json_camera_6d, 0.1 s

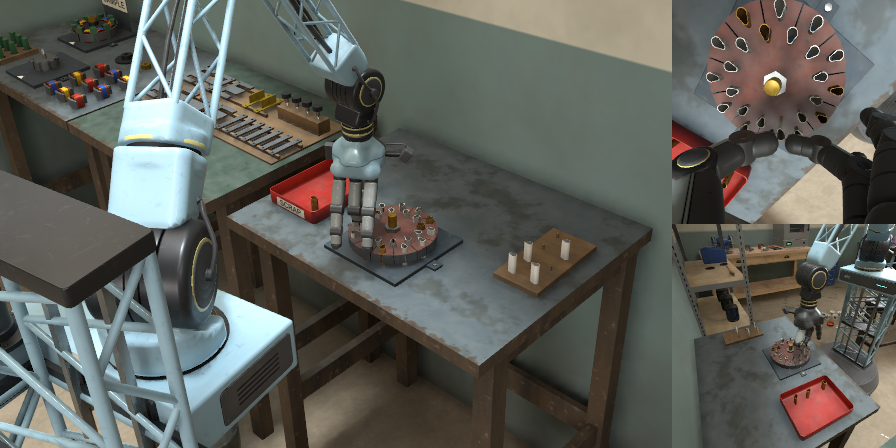R 53 -24 1697, 7 81 58, -24 58 -78, 6, tips 0 -18 159, 30 95 176, 0 11 160, -30 96 176. Camera 1814, -7 -84 -54
{"arm": {"position": [0.053, -0.024, 1.697], "rotation": [0.969, 0.085, -0.234, -0.239, 0.580, -0.779], "gripper": 0.006, "thumb": [0.000, -0.018, 0.159], "index": [0.030, 0.095, 0.176], "middle": [0.000, 0.011, 0.160], "ring": [-0.030, 0.096, 0.176]}}

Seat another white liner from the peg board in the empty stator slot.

{"arm": {"position": [0.053, -0.025, 1.697], "rotation": [0.987, 0.026, -0.159, -0.147, 0.556, -0.818], "gripper": 0.014, "thumb": [0.000, -0.020, 0.158], "index": [0.030, 0.116, 0.164], "middle": [0.000, 0.016, 0.160], "ring": [-0.030, 0.118, 0.162]}}
